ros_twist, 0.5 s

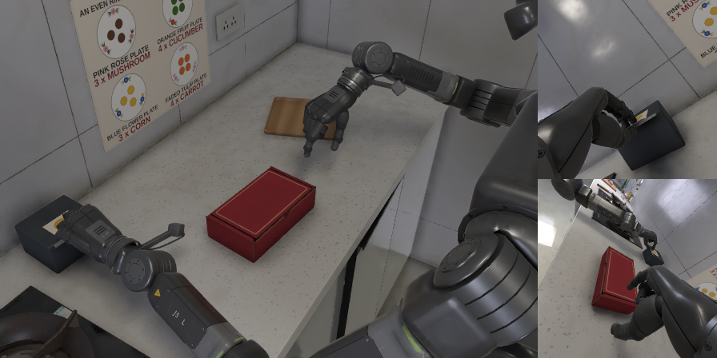R 453 -155 131, 7 20 -98, 30 93 21, 44, tips 15 6 124, 15 88 125, 6 44 75, -10 40 66, -21 40 59. L 730 295 84, 78 0 -62, -62 0 -78, 1, tips 15 -36 125, 23 -53 126, 6 -52 126, -10 -40 66, -21 -39 60. Base. Camera 14 676 777, 45 -65 -62, -82 -57 0

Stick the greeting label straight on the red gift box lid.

right_twist: {linear: {x: 0.000, y: 0.000, z: 0.000}, angular: {x: 0.00, y: 0.00, z: 0.00}}
right_gripper: {position: 0.044}
right_thumb: {thumb_x: 0.000, thumb_y: 0.000, thumb_z: 0.000}
right_index: {index_x: 0.000, index_y: 0.000, index_z: 0.000}
right_middle: {middle_x: 0.000, middle_y: 0.000, middle_z: 0.000}
right_ring: {ring_x: 0.000, ring_y: 0.000, ring_z: 0.000}
right_little: {little_x: 0.000, little_y: 0.000, little_z: 0.000}
left_twist: {linear: {x: -0.003, y: -0.001, z: 0.042}, angular: {x: 0.00, y: 0.00, z: 0.00}}
left_gripper: {position: 0.000}
left_thumb: {thumb_x: 0.002, thumb_y: -0.012, thumb_z: -0.005}
left_index: {index_x: -0.001, index_y: 0.001, index_z: -0.004}
left_middle: {middle_x: -0.001, middle_y: 0.008, middle_z: -0.004}
left_ring: {ring_x: 0.000, ring_y: 0.000, ring_z: -0.009}
left_little: {little_x: 0.002, little_y: -0.001, little_z: -0.007}
cmd_vel: {linear: {x: 0.000, y: 0.000}, angular: {z: 0.000}}
